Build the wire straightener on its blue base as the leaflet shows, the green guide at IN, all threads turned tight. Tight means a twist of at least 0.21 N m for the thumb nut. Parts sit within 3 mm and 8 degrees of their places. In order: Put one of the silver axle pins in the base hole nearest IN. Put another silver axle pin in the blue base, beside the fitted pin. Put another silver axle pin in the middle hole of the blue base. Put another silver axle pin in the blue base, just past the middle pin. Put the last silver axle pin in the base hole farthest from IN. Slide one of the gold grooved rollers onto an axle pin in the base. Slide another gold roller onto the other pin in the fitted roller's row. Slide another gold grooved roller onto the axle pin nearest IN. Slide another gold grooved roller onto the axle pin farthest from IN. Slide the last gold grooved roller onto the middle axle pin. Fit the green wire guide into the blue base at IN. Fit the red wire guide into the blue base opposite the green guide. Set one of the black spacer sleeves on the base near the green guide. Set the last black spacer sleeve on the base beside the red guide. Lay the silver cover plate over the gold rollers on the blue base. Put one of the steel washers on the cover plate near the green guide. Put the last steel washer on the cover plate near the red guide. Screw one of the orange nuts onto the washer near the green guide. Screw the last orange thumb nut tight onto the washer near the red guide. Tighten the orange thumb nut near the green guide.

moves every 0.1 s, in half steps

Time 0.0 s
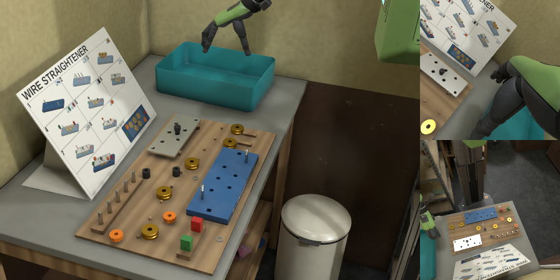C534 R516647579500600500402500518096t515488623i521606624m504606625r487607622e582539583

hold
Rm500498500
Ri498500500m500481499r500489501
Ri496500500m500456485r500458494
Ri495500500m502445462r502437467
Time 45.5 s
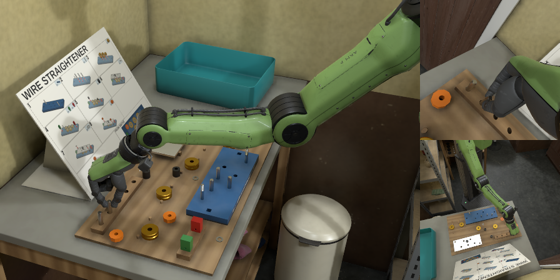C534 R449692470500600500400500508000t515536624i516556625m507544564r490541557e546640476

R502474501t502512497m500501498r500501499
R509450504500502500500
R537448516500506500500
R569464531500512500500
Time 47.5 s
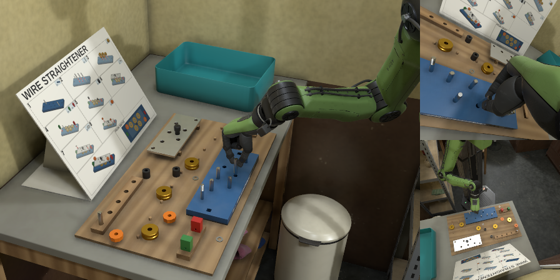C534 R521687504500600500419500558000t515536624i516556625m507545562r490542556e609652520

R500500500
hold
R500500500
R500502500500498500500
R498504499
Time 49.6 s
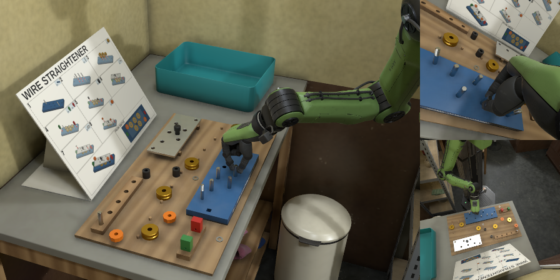C534 R521691504500600500416500554000t515536624i516556625m507545562r490542556e611652519

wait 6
Rt501506498i501494498
Rt500501500i500499500
R500496500t500498500i500502500
R500490500500502500500t500497500i500503500
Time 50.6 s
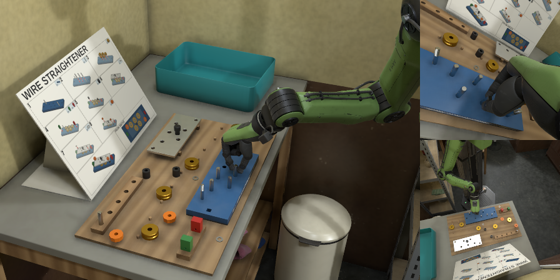C534 R521691504500600500416500554001t515535625i516558626m507545562r490542556e611652519

R500470500500508500500t500496500i499504500
R494450498500514500500t500495500i499506500m500500502r500499502
R470446484500506500500m500497504r500499505
R442458467500492500500m500500506r500499506
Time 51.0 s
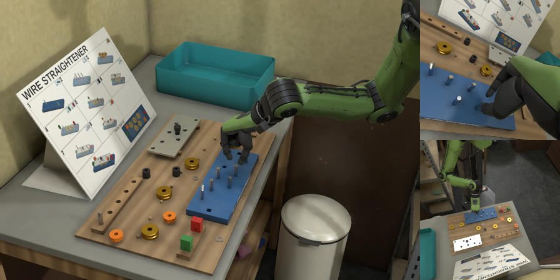C534 R519683503500600500419500559009t515530624i515563626m507544564r490541558e605653518

R419480453500478500500m500498506r500499506
R411496448500470500500m499500507r500499505
R405504446500468500500
R405504446500470500500r500500502
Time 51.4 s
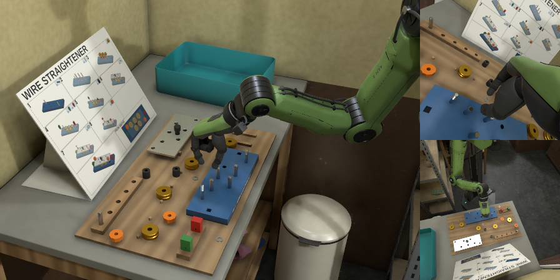C534 R501681493500600500410500543009t515529624i515565626m506543572r490540565e590658504

R405504446500472500500m500501502
R405504446499474502500
R405504446499474502500
R408504445499476502500
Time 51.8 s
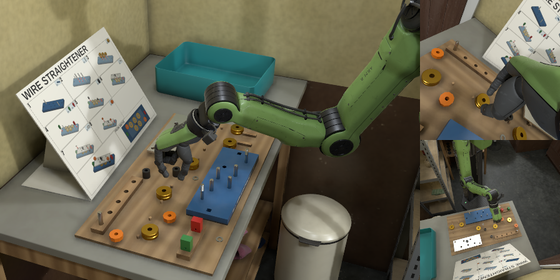C534 R482682482501600500403501524010t515529624i515565626m506544574r490540566e574657490

R408504445499478502500
R405504446499478502500
R405504448499480502500
R406504448499482502500
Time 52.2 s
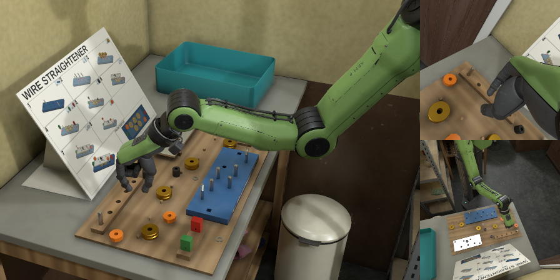C534 R462682471501600500400501509010t515529624i515565626m506544574r490540566e557649479

R414508451499484502500
R424512457499486502500
R448524469499492502500
R471534482499496502500
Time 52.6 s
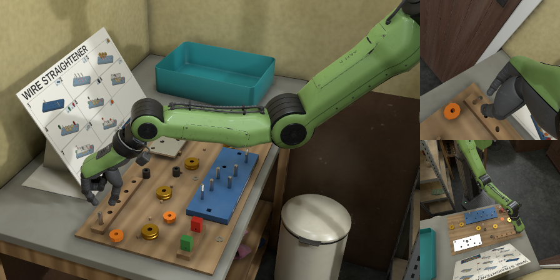C534 R446685461500600500400500499010t515529624i515565626m506544574r490540566e543638472

R490528494
hold
R501502503500500500500
hold
hold
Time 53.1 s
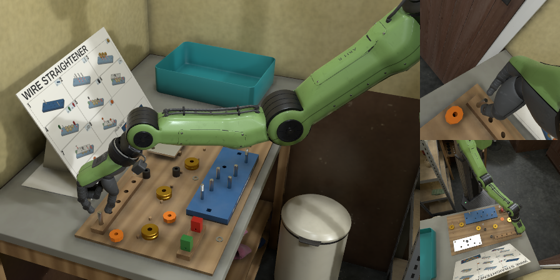C534 R445688461500600500400500498010t515529624i515565626m506544574r490540566e542636471

R500508500
R502516501
R500520500
R500518500
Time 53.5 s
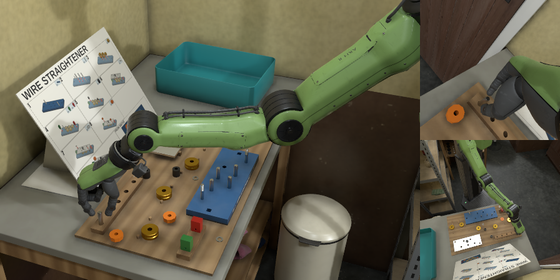C534 R445691461500600500400500498010t515529624i515565626m506544574r490540566e542636471

R500510500
hold
hold
Rt500504500i500495500
Rt500505500i501494500
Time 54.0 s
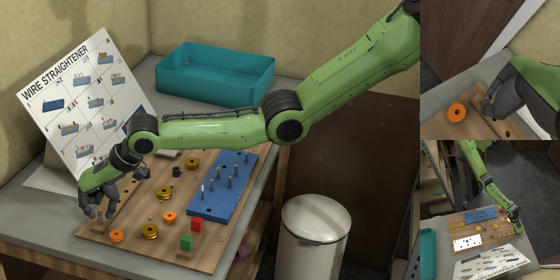C534 R445692461500600500400500498009t515530624i515564626m506544574r490540566e542636471

Rt500505500i501494500
Rt500505500i501494500
Rt500504500i501494500
Ri500496500
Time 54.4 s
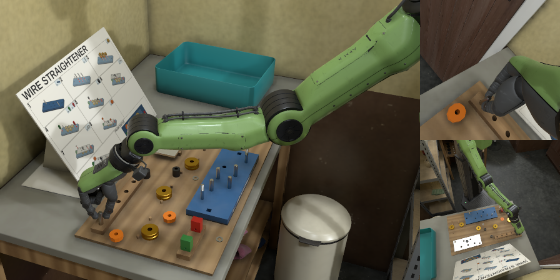C534 R445692461500600500400500498001t515535625i516557626m506544574r490540566e542636471

Rt501504498i501494497
Rt501510497i502490496m500500497r500500498
Rt501514495i502487494r500500497
Rm500500497
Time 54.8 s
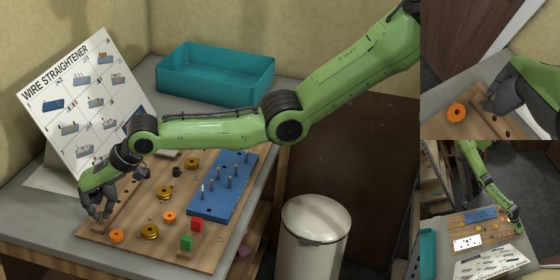C534 R445692461500600500400500498000t515536624i517556625m506544572r490540564e542636471

Ri502487495m500500497r500500497
Rm500500497r500500497
Rm500500497
R500496500m500500497r500501497
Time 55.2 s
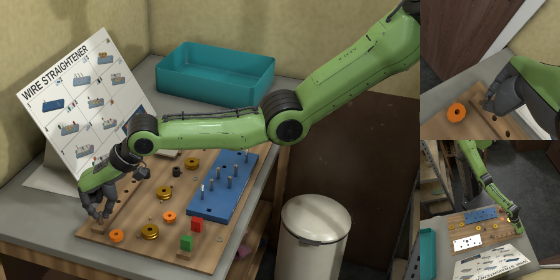C534 R445692461500600500400500498000t515537624i517556625m506544568r490540560e542636471

R500478500
R506458502t502512496m500500497r500501497
R525452518500506500500
R550464537500512500500m500500497r500501498
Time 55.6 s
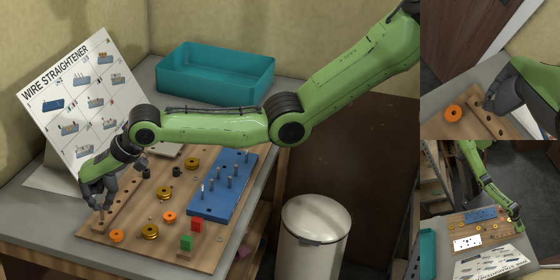C534 R447686462500600500400500500000t515536624i517556625m506544565r490542557e544639472

R569482553500516500500
R581496562500520500500
R585504563500522500500
R585506563500522500500
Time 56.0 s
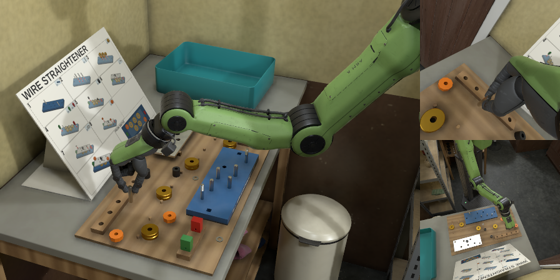C534 R463683474499600500401499513000t515536624i517556625m506544563r490542556e559650482

R585506563501524498500
R584506565501526498500
R584504565501528498500
R584506565500528500500
